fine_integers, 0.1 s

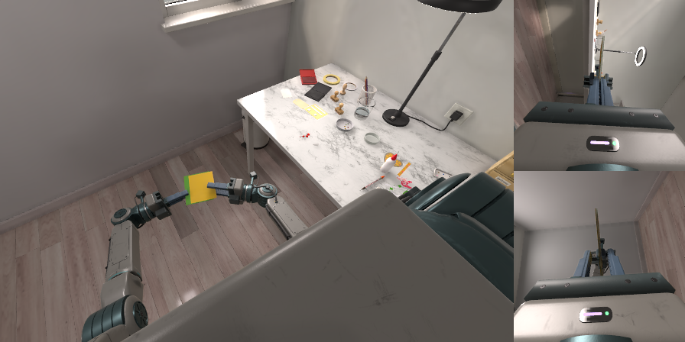R 571 -108 737, 63 78 -1, 0 -1 -100, 30. L 598 -14 735, -1 -100 0, 0 0 100, 2. Camera 117 -37 1435, 51 -30 -81, -50 -86 0
57148,-10755,73651,-15142,5345,-5341,3000,59795,-1371,73466,15693,-58,-54,160

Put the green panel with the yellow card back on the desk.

55149,-9836,73614,-14534,7098,-7087,3000,59813,-1379,73454,15690,-60,-44,0
